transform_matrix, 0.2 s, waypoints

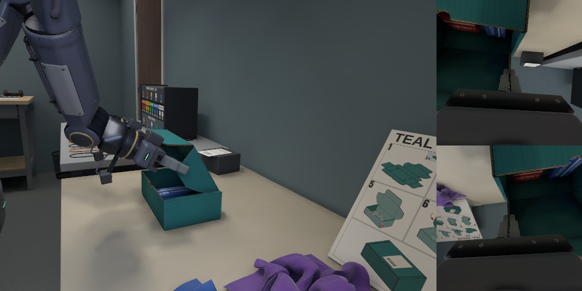R 549 -101 146, 87 -3 -49, 5 100 2, 2. L 553 103 145, 87 2 -49, -3 100 -2, 2. Base. Camera 321 -686 350, 47 85 -23, 88 -47 4
right matrix: -0.484 0.050 0.874 0.549 0.041 0.999 -0.034 -0.101 -0.874 0.020 -0.485 0.146; gripper: 0.002
left matrix: -0.485 -0.033 0.874 0.553 -0.037 0.999 0.018 0.103 -0.874 -0.024 -0.485 0.145; gripper: 0.002
base: 0.000 0.000 0.000

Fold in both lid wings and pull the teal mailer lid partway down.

right matrix: -0.323 0.054 0.945 0.539 0.044 0.998 -0.042 -0.102 -0.945 0.028 -0.325 0.126; gripper: 0.000
left matrix: -0.317 -0.028 0.948 0.543 -0.039 0.999 0.017 0.104 -0.948 -0.031 -0.317 0.125; gripper: 0.000
